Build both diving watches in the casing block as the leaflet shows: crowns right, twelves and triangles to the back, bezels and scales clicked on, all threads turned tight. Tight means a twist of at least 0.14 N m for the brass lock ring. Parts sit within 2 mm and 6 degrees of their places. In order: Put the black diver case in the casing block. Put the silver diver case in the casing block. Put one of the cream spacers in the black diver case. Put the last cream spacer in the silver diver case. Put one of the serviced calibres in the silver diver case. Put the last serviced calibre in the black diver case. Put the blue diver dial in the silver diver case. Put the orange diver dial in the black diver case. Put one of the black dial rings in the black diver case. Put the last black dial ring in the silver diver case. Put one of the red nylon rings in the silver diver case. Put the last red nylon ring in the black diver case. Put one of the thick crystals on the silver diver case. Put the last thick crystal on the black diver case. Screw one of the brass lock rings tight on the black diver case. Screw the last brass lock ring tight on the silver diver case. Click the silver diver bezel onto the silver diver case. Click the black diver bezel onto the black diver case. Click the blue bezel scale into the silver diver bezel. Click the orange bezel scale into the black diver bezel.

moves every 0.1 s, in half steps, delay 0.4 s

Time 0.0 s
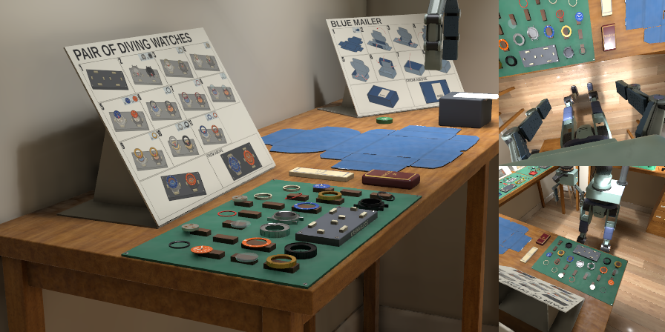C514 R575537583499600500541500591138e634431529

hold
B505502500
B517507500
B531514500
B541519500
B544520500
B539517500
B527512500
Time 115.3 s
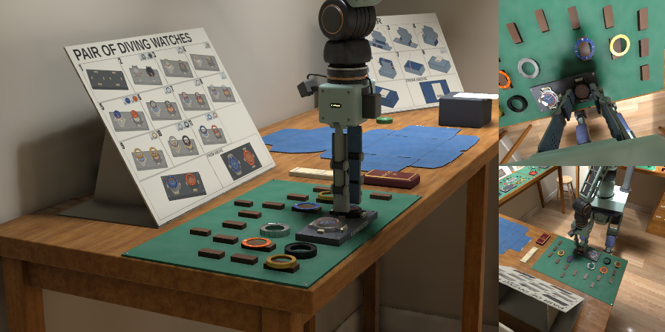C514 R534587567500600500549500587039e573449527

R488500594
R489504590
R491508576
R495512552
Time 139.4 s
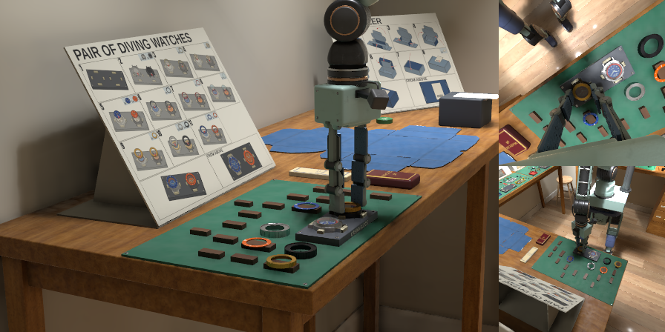C514 R534587567500600500425500434040e584447552

R500502500500608500500e481500462
R500502500501610498500
R500500500502610499500
R500500500502610499500
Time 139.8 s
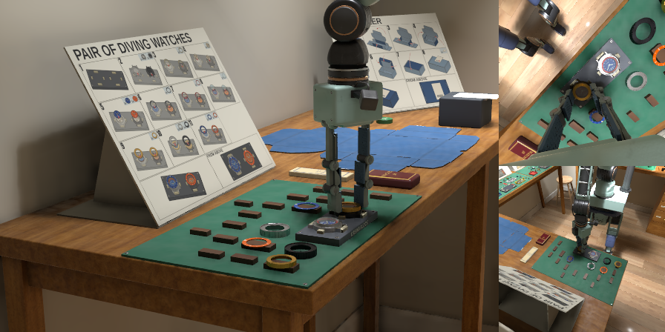C514 R534587567500600500409500459039e584447550

R500500500500610500500
R500502500500610500500
R500500500502610499500
R500500500502610499500
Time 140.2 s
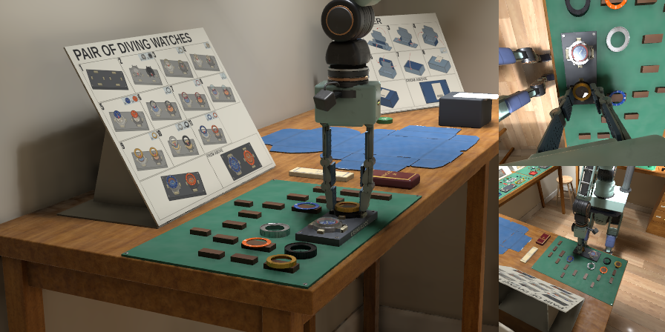C514 R534587567500600500409500540039e580447542

R499500502502612499500
R499500502500610500500e479510462
R501500502500610500500
R501500502502610501500
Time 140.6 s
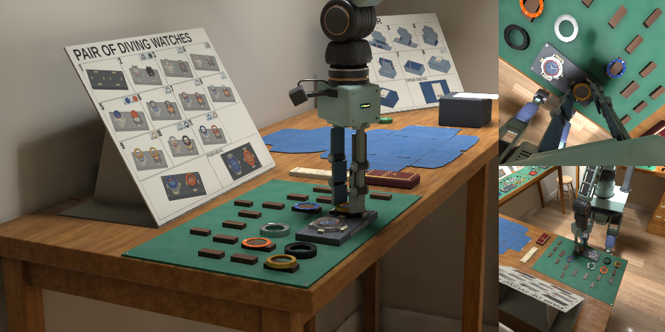C514 R534587567500600500469500595039e577447535

R501500502502610499500
R499500502502610499500
R499500502502610501500
R499500502502610501500e482520458
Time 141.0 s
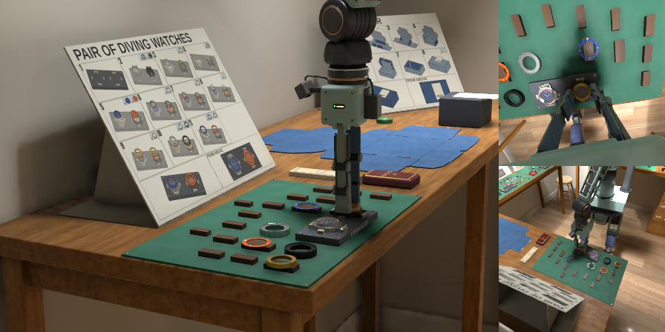C514 R534587567500600500550500587039e572449527

R501500502502610501500
R499500502502610499500
R499500502502610501500
R499500502502610501500
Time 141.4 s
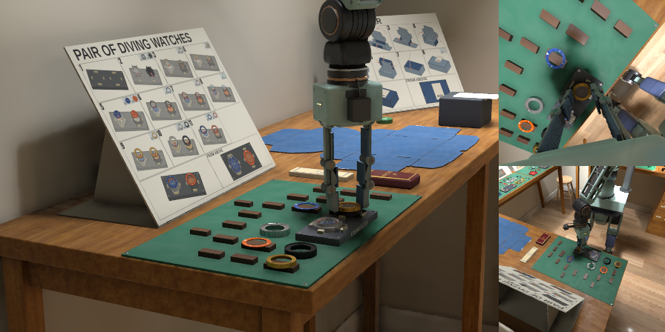C514 R534587567500600500598500521039e569452520

R499498502502610501500e480528458
R499498502502610501500
R499500504504608501500
R499500504502608501500
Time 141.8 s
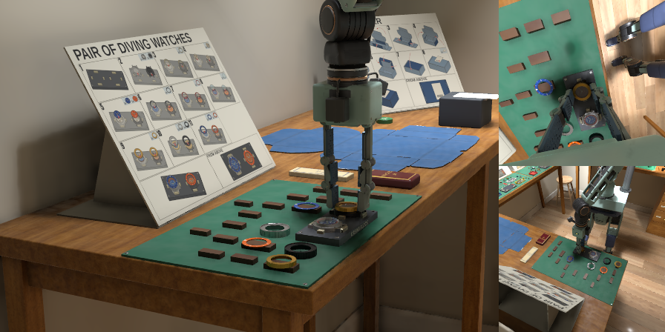C514 R534588567500600499581500441039e565457512

R499500504502612501500e484536465
R499500504502606499500
R499500504504590499500
R499500504502572501500
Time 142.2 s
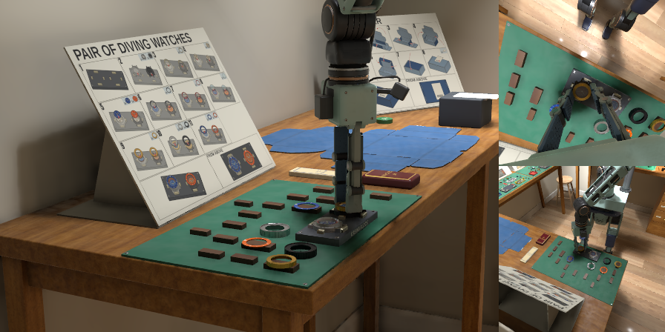C514 R534587567500600499512499401039e561463504

R498500506502554501500
R498500506502538501500
hold
hold
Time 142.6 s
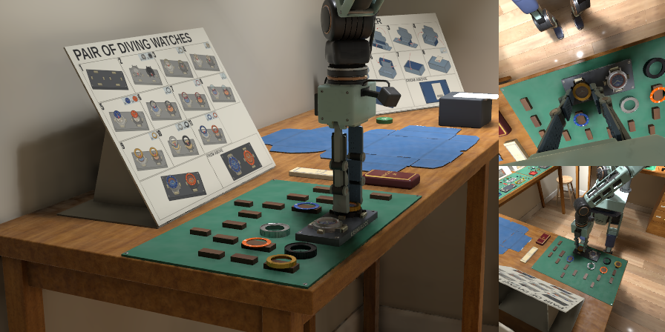C514 R534588566500600499442500418039e558470497

R500500500500500500500
hold
hold
hold
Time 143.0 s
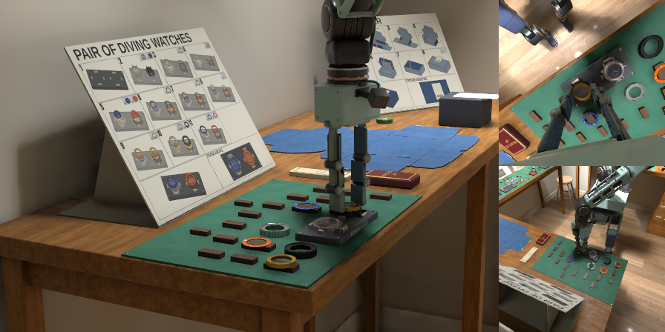C514 R534588566500600499426499433039e557472496

R499500502500500500511
hold
hold
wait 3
R499494502502502501500
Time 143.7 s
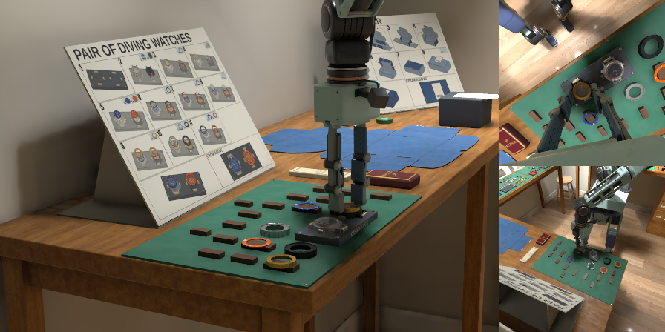C514 R534587567500600499426499433047e557472496

R499486502502496501500
R494482490500464500500
R488482476500430500500
R477486461500412500500e523472490
R472492449500406500500e524476486
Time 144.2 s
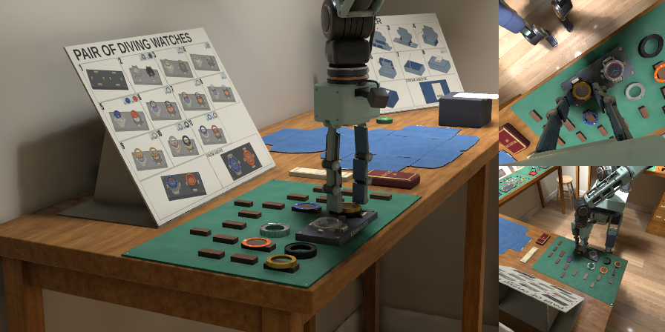C514 R534587567500600499426500433051e557472496

R467498442501402498500e524476488
R466498440501400498500e523478491
R465500437498402499500e520480493
R465502437498402499500e517482496
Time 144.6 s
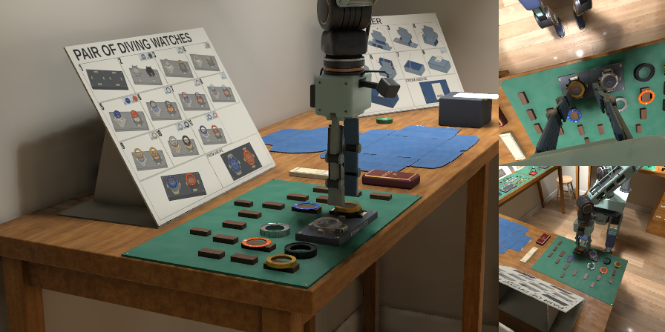C514 R532583562500600500462500408051e561466495

R465500437498402499500e515484498
R465500437498404499500e513486499
R465500437498404499500e510488501
R467500438498402499500e508490502
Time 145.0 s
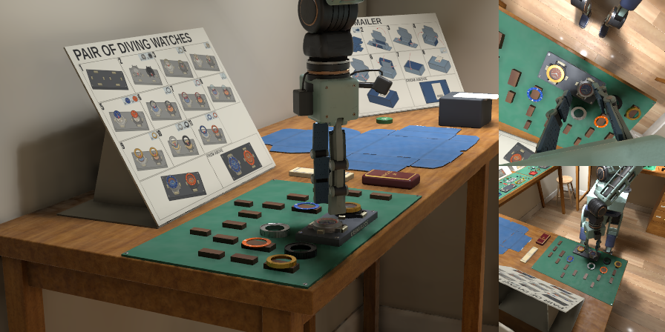C514 R524583549500600500535500406051e566461492

R466500440498404499500e505492503
R464500439498404499500e503496505
R467504442498404499500e500498506
R469506444498402499500e498500508
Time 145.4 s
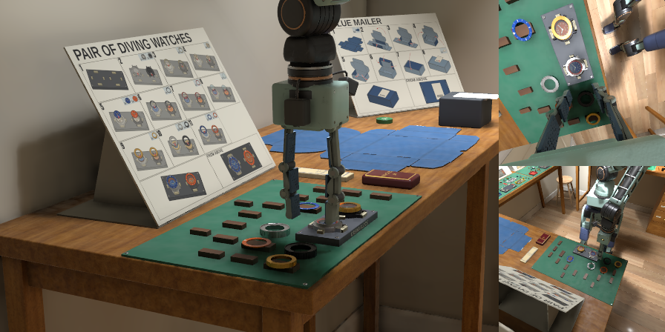C514 R517583535501600500589500455051e569458491

R475510454498402501500e495500513
R483514469498408501500
R490514481498424499500
R494512492500448500500
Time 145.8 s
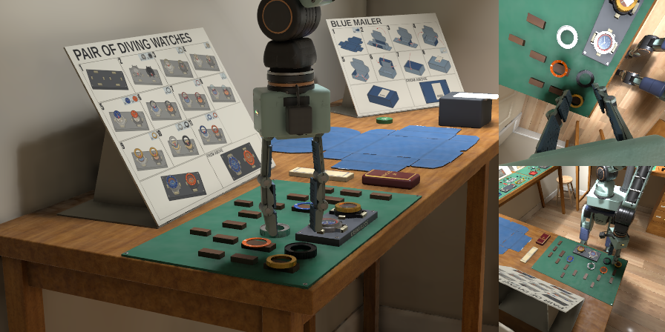C514 R509583522501600501596499527051e570458492

R499508498500474500500
hold
hold
hold
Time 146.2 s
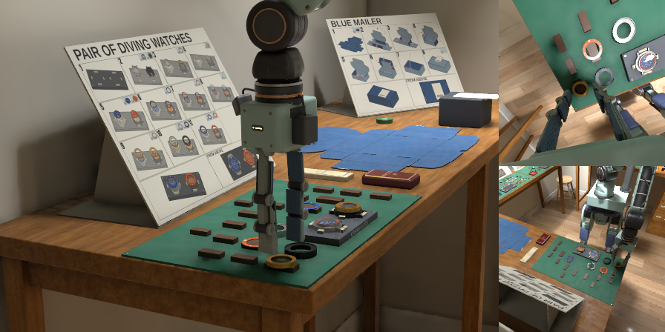C514 R505586514500600500559500581051e568458495

R500512500
R500520500
R500520500
R500514500
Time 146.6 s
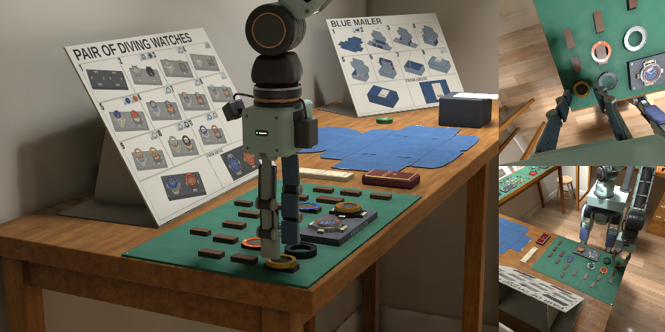C514 R505587514500600500549500587051e567458496

R500508500
hold
hold
hold
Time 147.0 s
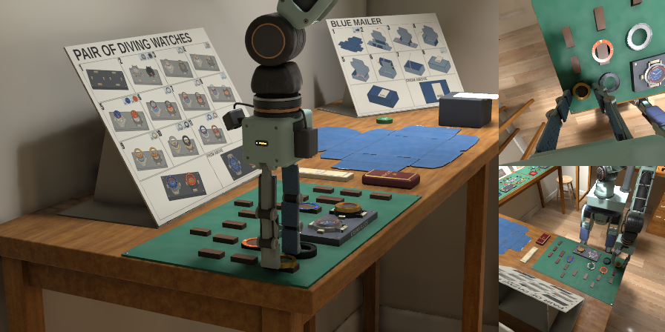C514 R505590514500600500549500587051e566460496

R500500500500500500484
hold
hold
hold
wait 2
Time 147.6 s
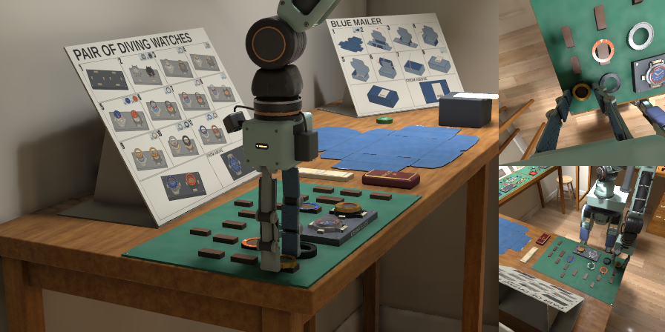C514 R505591514500600500549500587051e565461496

R500500500500500500494
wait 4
R500494500500494500500
R500488500500484500500
R503478505498450499500
R508472510498416499500
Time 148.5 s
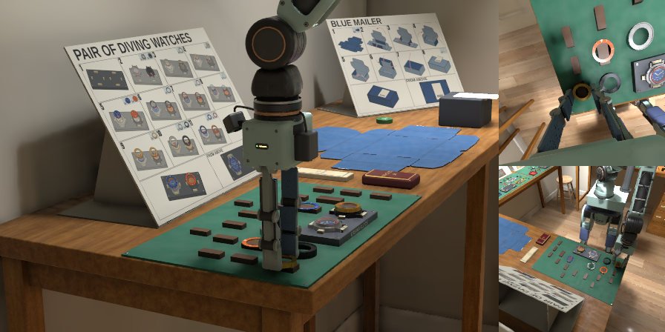C514 R505591514500600500549500587040e565461496

R514474524498402499500
R521480538500398500500e516472550
R526488550498396499500e515474555
R531494556498396499500
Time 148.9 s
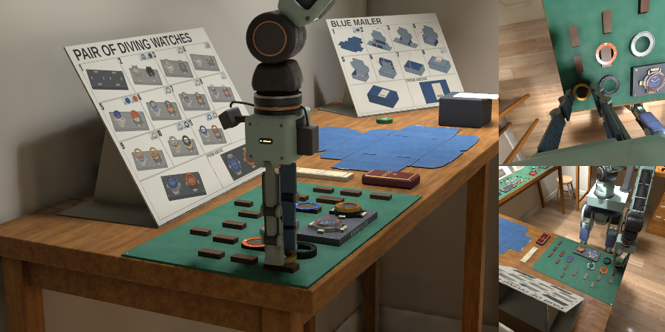C514 R505588514500600500532500595040e567458499

R534498558499396498500
R533500558500398500500
R533500558500398500500
R533500556500396500500
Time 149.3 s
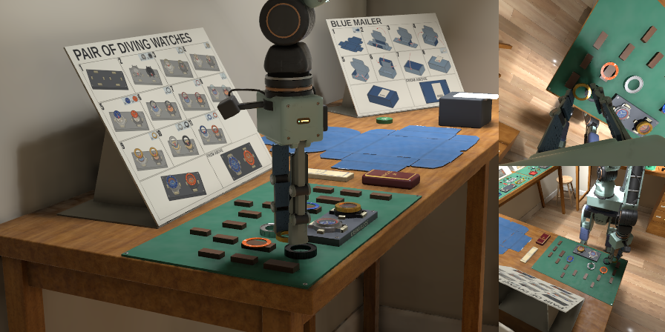C514 R509584522499600500458500591040e570452510

R532500554498394499500
R527500548498398499500e519494554
R522502541498396499500e519496548
R517502529500402500500e516498543
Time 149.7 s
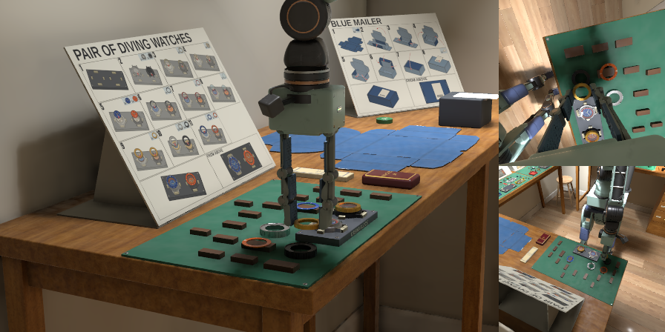C514 R516584535500600500406500535040e574448525

R513504522500416500500e511500536
R507506512498438499500e505504528
R503510505498466499500
R501510502
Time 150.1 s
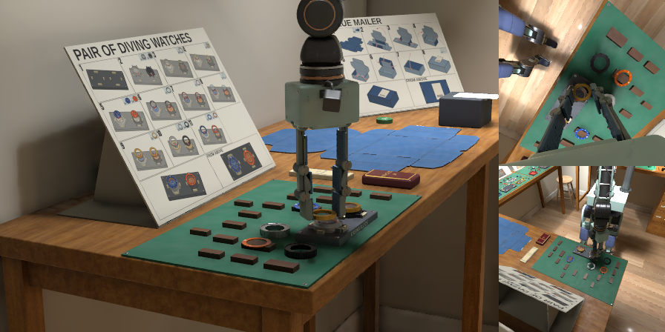C514 R522584546500600500409500458040e578447537

R500510500
R500510500
R498506499501500502500
R500504500
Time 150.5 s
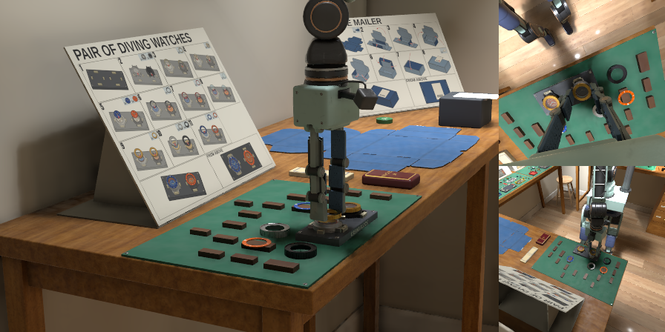C514 R524585549500600499439500421040e579448544

R500504500500500500500
hold
hold
R500504500500546500500
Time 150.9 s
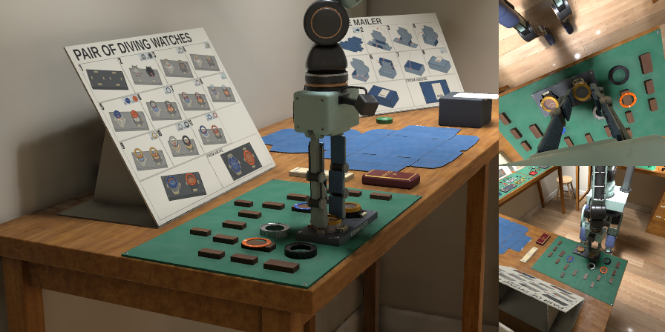C514 R524587549500600500440500420040e578448544

R500504500500592500500
R500504500502610499500
R500504500502612499500
R502502501502612501500e488500458
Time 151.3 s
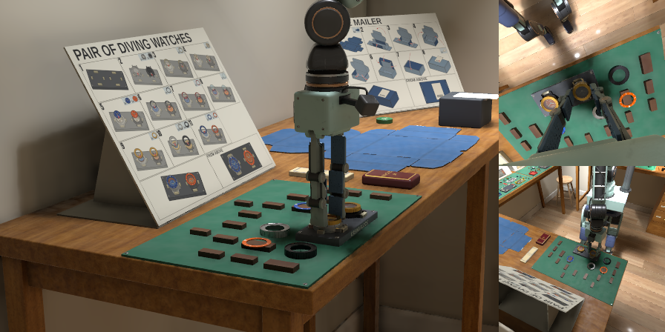C514 R524587549500600500440500420040e578448544

R502502501500612500500
R502502501501610498500
R500502500501612498500
R500502500502610499500
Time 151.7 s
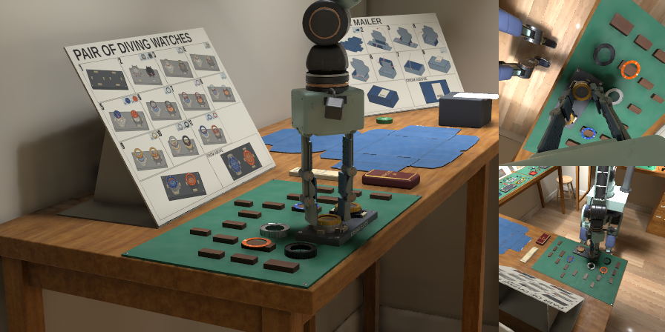C514 R524587549499600500401499483040e576448537

R500502500502610499500e485508453
R500502500501610498500
R500502500500612500500
R499502502502612501500
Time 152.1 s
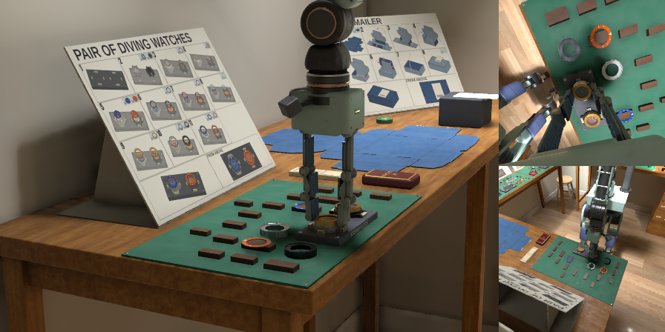C514 R524587549499600500422499563040e574448529

R499502502502610499500
R499502502502610499500e485516453
R499502502502612501500
R498502501502610501500
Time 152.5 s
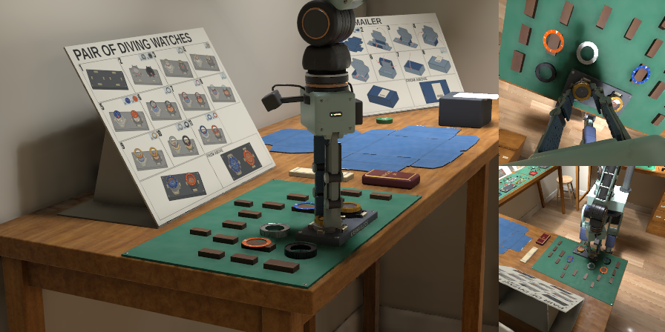C514 R524587549500600500494500600040e572449520

R497500503502608501500
R497500503502610501500e487524455
R499500504502610501500
R499500504502610501500
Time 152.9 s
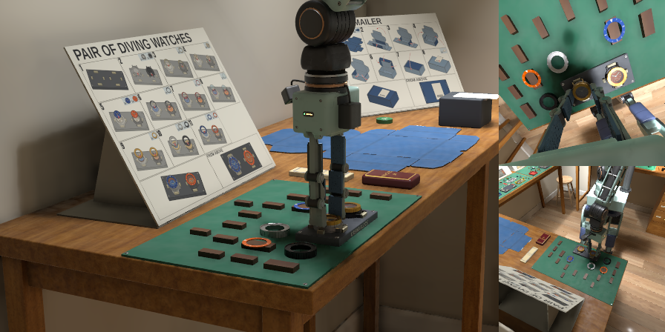C514 R524587549500600500571500571040e569452512

R499500504502610501500
R499500504504612501500
R499500504504610501500e489530456
R498500506502610501500
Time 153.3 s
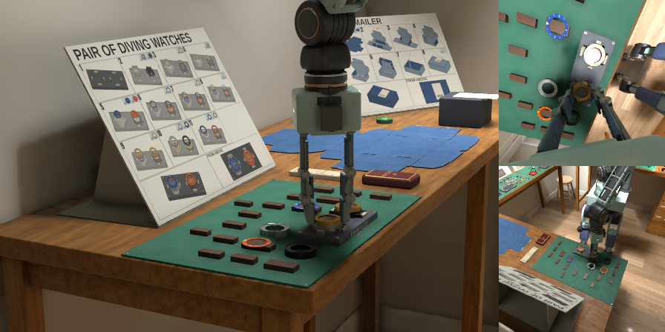C514 R524587549501600499600499495040e567457503

R498500506502610501500
R498500506504612501500
R498500506504612501500e494536461
R498498506504612501500
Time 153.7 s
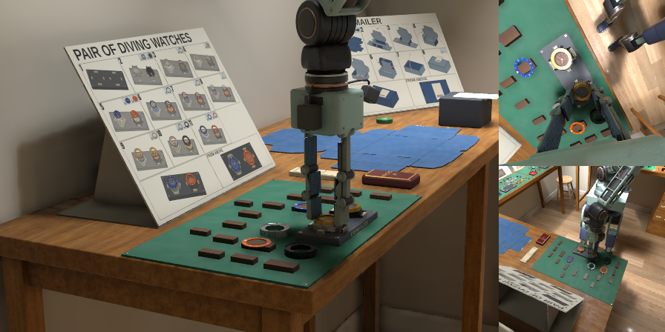C514 R524587549500600499563499423040e564462495

R498498506504604501500
R498500506502562501500
R498500506502522501500
hold
